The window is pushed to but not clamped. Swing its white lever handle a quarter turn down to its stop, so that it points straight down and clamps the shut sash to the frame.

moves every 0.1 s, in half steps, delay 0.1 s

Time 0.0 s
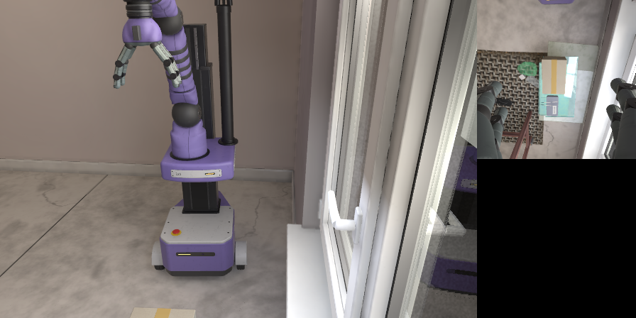C524 R437542475500600500600500498126t518426647i518574647m482574647r482426647e438508553

hold
R505502497501500498500t500506500i500494500m500494500r500506500
R513506492499500496500t500512500i500489500m500489500r500511500
R530514480499502489500t500511500i500489500m500489500r500511500
R547524467497502482500t500509499i500490499m500490499r500511499
R561532455497502478500t500506500i500489500m500489500r500511500
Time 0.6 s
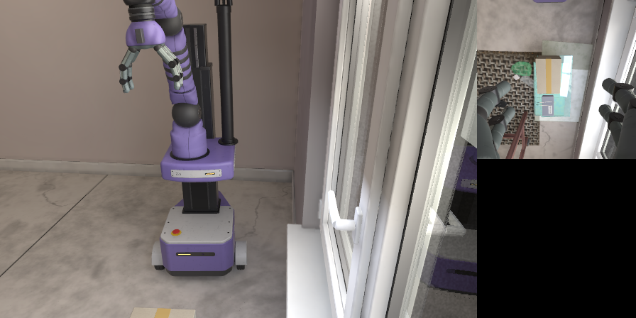C524 R443546470508600499600492497106t518439647i518561647m482561647r482439647e438510550

R571536450496504473500t500505500i500489500m500489500r500511500
R577538445497504472500t500506500i500488500m500488500r500512500
R578538443497504470500t500507500i500489500m500489500r500511500
R578538443495504469500t500508500i500489500m500489500r500511500
R574538442495504469500t500508500i500495500m500495500r500505500
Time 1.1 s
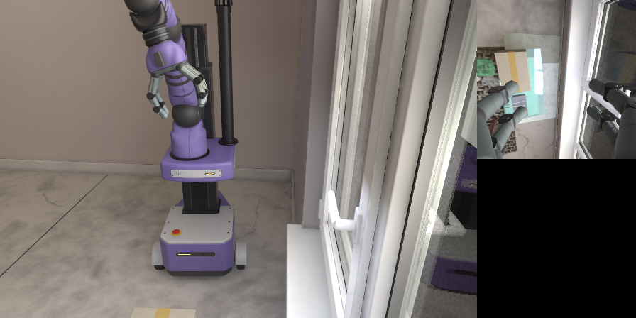C524 R465556454534594495594466495079t518449647i518544647m482544647r482456647e438515539

R575538445497502470500t500508500i500495500m500495500r500505500
R578540443497502470500t500509500i500496500m500496500r500504500
R577540445497504470500t500498500i500498500m500498500r500502500
R577540445497504470500t500509499i500482497m500482497r500518497
R579540446497504472500t500503500i500499500m500499500r500501500
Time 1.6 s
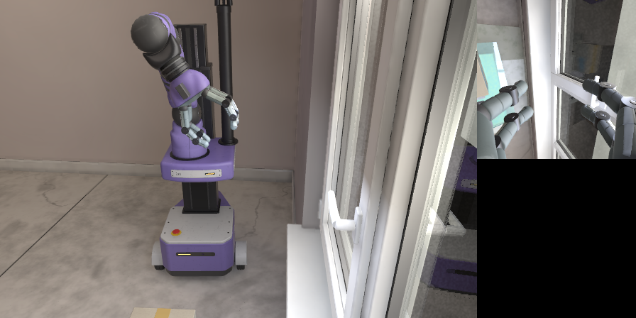C524 R485566440557582492582443493067t518456647i518539647m482539647r482461647e438522528

R579542446497504472500t500505500
R578542448497502472500m500507501
R578542448498502474500
R581540451498502474500i500501500
R579542452498504474500
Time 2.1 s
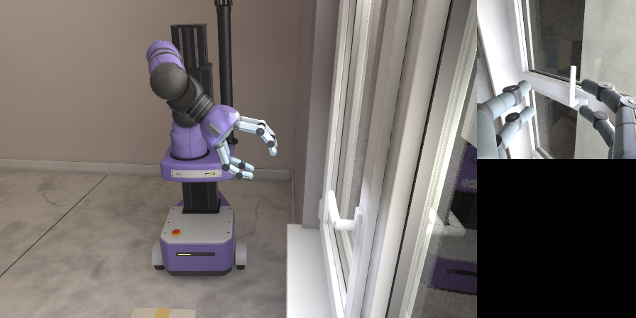C524 R510578423577563489562422493060t518462647i518538647m482537647r482462647e442539511

R571538458499504479500
R557530466497502482500
R542520476498500487500
R524514485498500493500
R513506494499502496500
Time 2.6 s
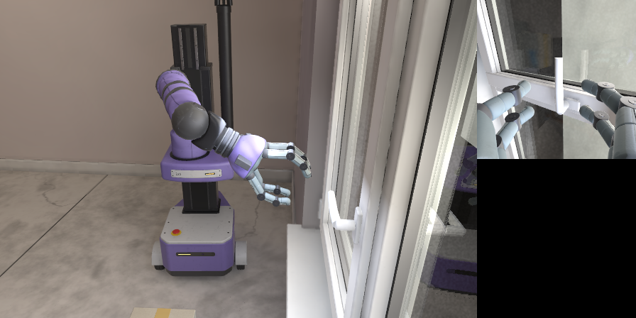C524 R524586415585551488550414493060t518462647i518538647m482538647r482462647e448553502

R504500499
R500500500500500500500
hold
Rt500501500i500499500m500499500r500501500
R502500501t500505500i500495500m500495500r500505500
R508502501
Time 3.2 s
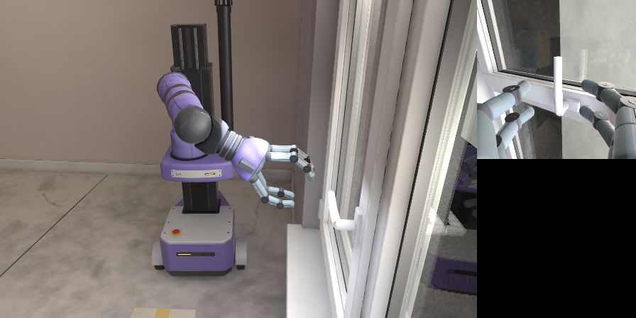C524 R525586414586550487549413493059t518462647i518538647m482537647r482462647e448554502

R518508502t500505500i500495500m500495500r500505500
R529514501500498500500t500505500i500495500m500495500r500505500
R537518502t500505500i500495500m500495500r500505500
R540522500t500505500i500495500m500495500r500505500
R536520499t500505500i500495500m500495500r500506500
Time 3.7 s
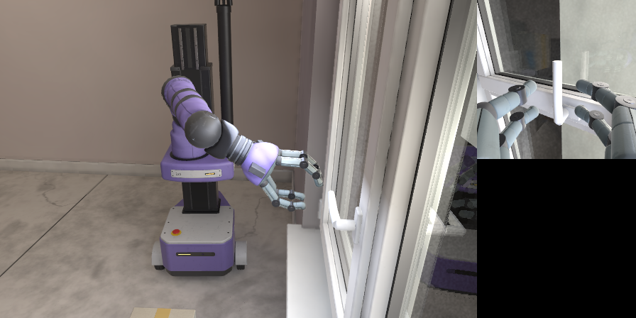C524 R531589415586550488550413493045t518470647i518531647m482531647r482469647e452557501

R535518497t500505500i500494500m500495500r500506500
R527512496t500505500i500494500m500495500r500506500
R521512499t500505500i500494500m500495500r500506500
R513508498t500505500i500494500m500495500r500506500
R509504499t500505500i500494500m500495500r500506500
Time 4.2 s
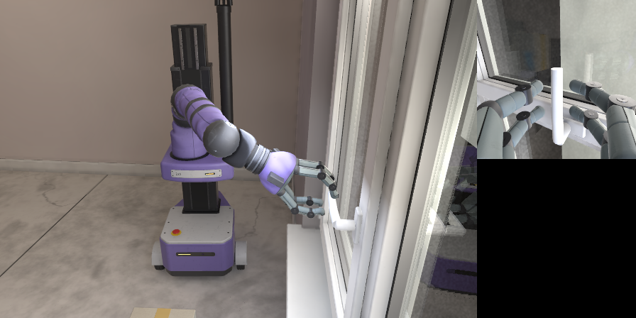C524 R539594414586550488550413493029t518477647i518523647m482523647r482478647e458562500

R504502499t500505500i500494500m500495500r500506500
R502498501t500505500i500494500m500495500r500506500
Rt500505500i500494500m500495500r500506500
Rt500505500i500494500m500495500r500506500
Rt500505500i500499500m500495500r500501500
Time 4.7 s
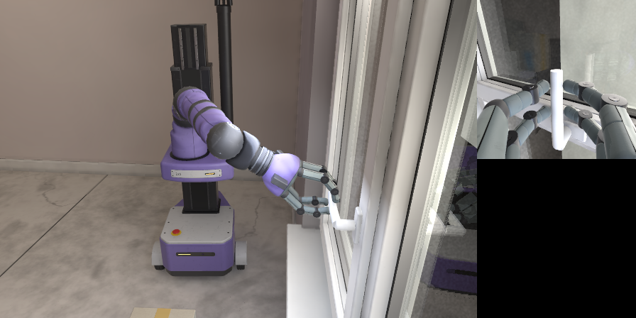C524 R541594414586550488549413493013t518486647i518515647m482516647r482486647e459564499

Rt500501500i500497499m500499500r500503499
Rt500514493i500477489m500479490r500522489
R500502500496498501500t500526484i500460475m500463477r500539475
R500506500493498502500t500533478i500453464m500455466r500546464
R500516500487500502500t500528482i500456468m500460472r500543469
R504530499478500503500t500521487i500460473m500464475r500539473
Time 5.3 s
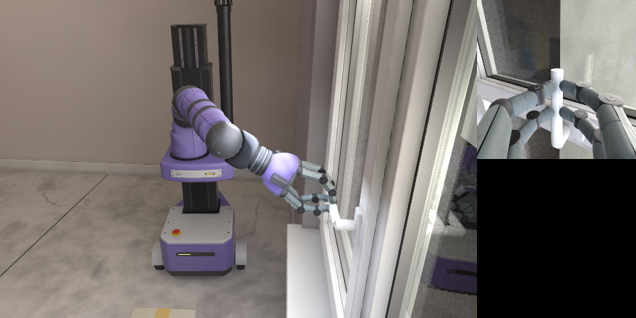C524 R540594414586550487550413496001t518494643i518511646m482510645r482490646e458563500

R504536499469500505500t500522487i500459472m500463474r500539472
R505540497464500507500t500522486i500458470m500462473r500540471
R504542493462500507500t500523485i500458469m500461471r500541469
R503542490460500506500t500524485i500457468m500460471
R504542487460500508500t500525484i500456467m500459470r500542468
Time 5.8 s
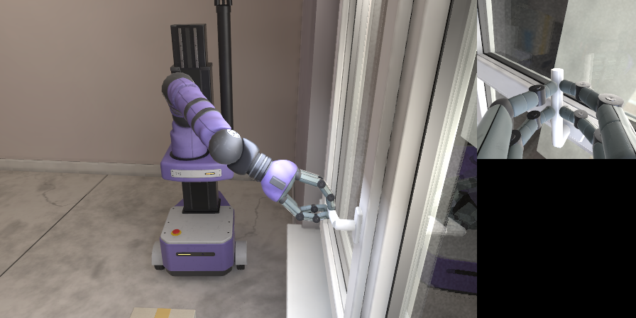C524 R540601413584546472552418522001t518494643i518512646m482511645r482491646e448554502

R503540484461500508500t500525483i500455465m500458468r500543466e480514491
R502538480462500507500e477526486
R503538478462500507500
R502536475462500507500
R502534473462500507500
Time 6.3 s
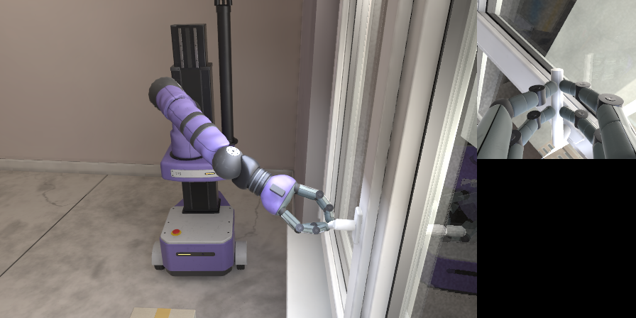C524 R539607410582538458556432548001t518494643i518511646m482511645r482491646e441558500

R504532470462502507500
R502530467462502507500
R503526465462502507500
R501524465462502507500
R502520463462502507500
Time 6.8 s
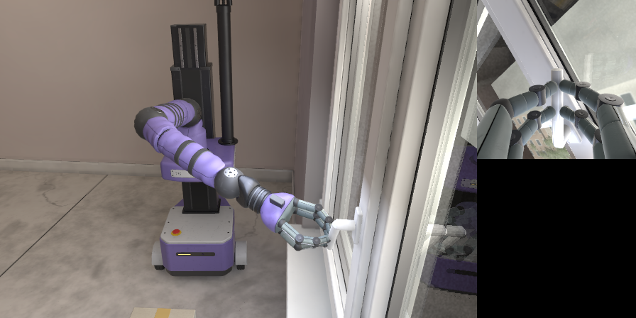C524 R539613404581524446559456568001t518494643i518511646m482511645r482491646e430580494

R502516461462502507500
R501512458465502505500
R501510458465502505500
R502506461465502505500
R502502463469504505500
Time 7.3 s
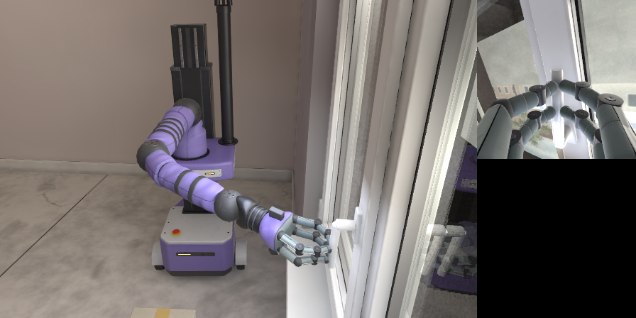C524 R538616397580507441559486579001t518495643i518511646m482512645r482491646e430605494

R502500467478504503500
R502498473487504502500
R504498476491504501500
hold
hold
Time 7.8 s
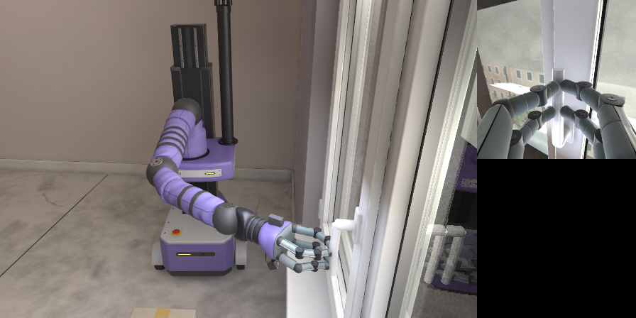C524 R537616394581499441559502581000t519497641i518513646m482512646r482492645e434617495

Rt500522486
R504500480t500517490i500459472m500462474r500536474
R505500485t500499499i500481489m500483490r500514490
R506500489t500479504i500508499m500510499r500486500
R504500493t500473505i500517500m500518501r500478501
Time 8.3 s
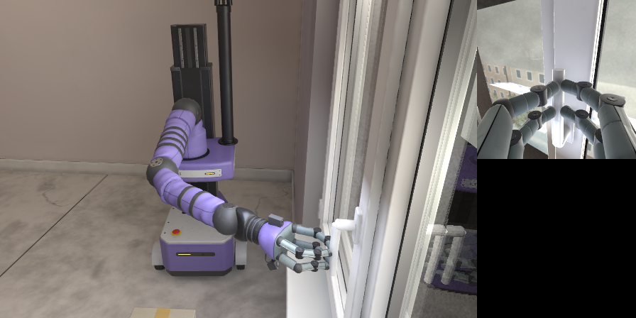C524 R537616394581499441559502581001t519496641i518513646m482512645r482491645e434617495

R496498499498504499500t500471505i500521501m500522502r500475502
R488498511502502501500t500487502i500519502m500518502r500484502
R472498522504502499500t500497501i500506501m500506501r500494501
R458496531507500498500t500502500i500499500m500499500r500500501
R450494538509500499500m500497500r500501500
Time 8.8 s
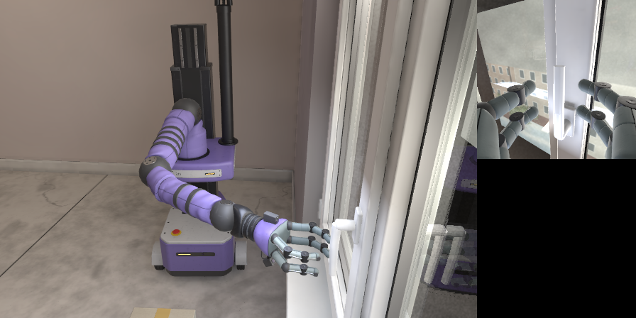C524 R533616397579499439561501579049t519468647i518534647m482533647r482468647e428616496

R445492541511500499500
R450492536508500501500i500499500e430458513
R461494529506498500500e448466512
R474496521504498499500
R484498511
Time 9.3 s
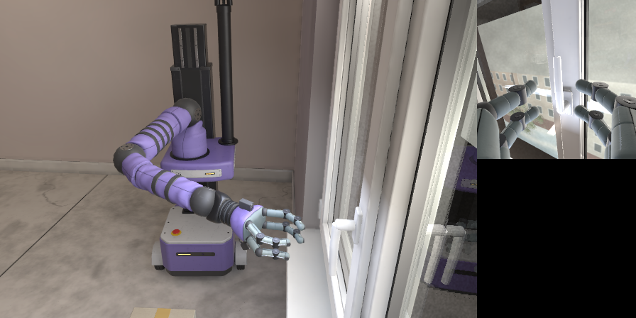C524 R520615407579503439561494579045t519469647i518531646m482531647r482469647e408606499

R494498506
hold
hold
hold
hold
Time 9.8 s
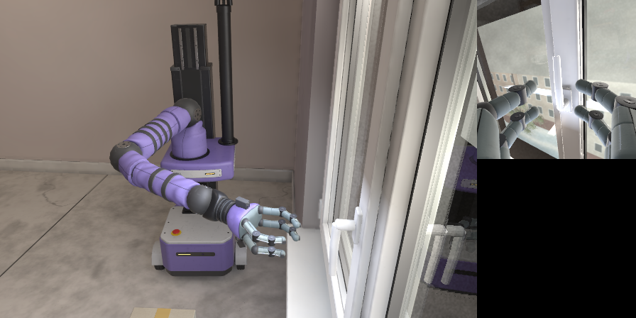C524 R519614408579504439561494579045t519469647i518531646m482531647r482469647e406605500

hold
hold
hold
hold
hold
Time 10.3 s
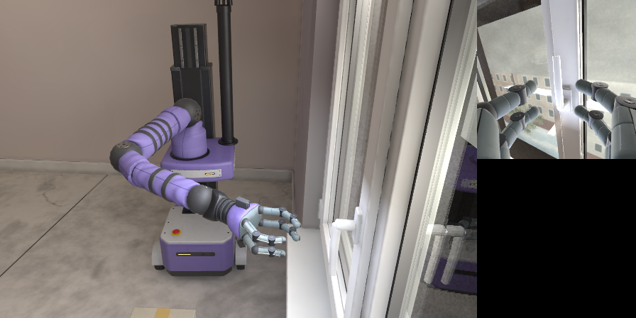C524 R519614408579504439561494579045t519469647i518531646m482531647r482469647e406605500

done
